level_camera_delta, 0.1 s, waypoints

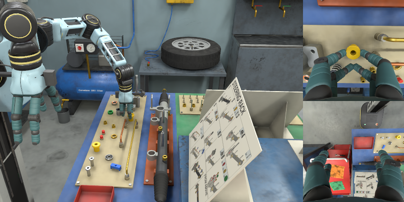R -252 346 549, 0 100 0, 6 0 100, 112, tips 19 -66 131, 19 66 131, -19 66 131, -19 -66 131. L -120 721 1203, 1 100 0, -5 0 -100, 27, tips 19 21 130, 19 -23 131, -19 -6 126, -19 6 126. Base. Camera 757, 0 47 88, 100 0 0

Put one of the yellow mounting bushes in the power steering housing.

R500500500500500500500 L513472490500501501486t500486495i500524491m500508496r500492496 B500500500
